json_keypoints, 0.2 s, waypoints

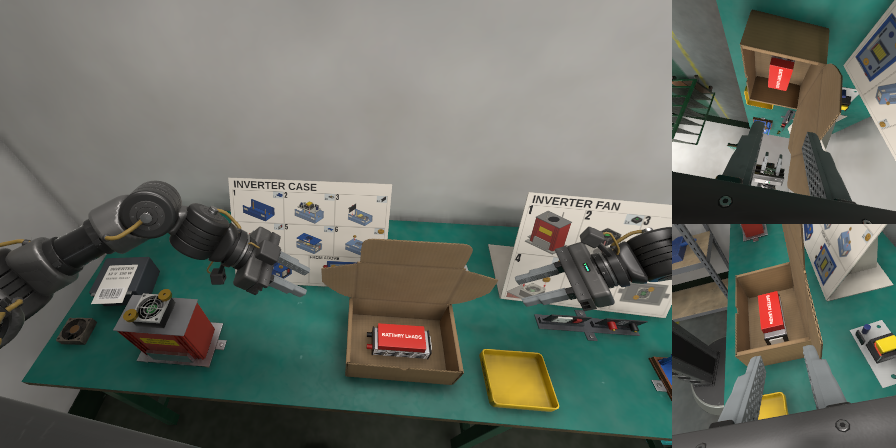R 518 -289 246, -9 76 -64, 99 12 0, 38. L 442 149 263, 9 -76 -65, 99 11 1, 38. Base. Camera 125 15 812, 65 13 -75, 20 -98 0
{"right": {"points": [529.0, -380.2, 323.8, 489.4, -292.6, 246.5, 546.9, -285.7, 246.5]}, "left": {"points": [430.7, 240.2, 340.4, 470.9, 152.6, 263.1, 413.1, 146.1, 262.3]}, "base": [0.0, 0.0, 0.000]}

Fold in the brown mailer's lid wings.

{"right": {"points": [560.8, -370.9, 312.7, 520.5, -283.6, 235.3, 577.9, -276.2, 235.4]}, "left": {"points": [475.5, 242.3, 316.9, 515.6, 154.7, 239.6, 457.8, 147.6, 239.6]}}
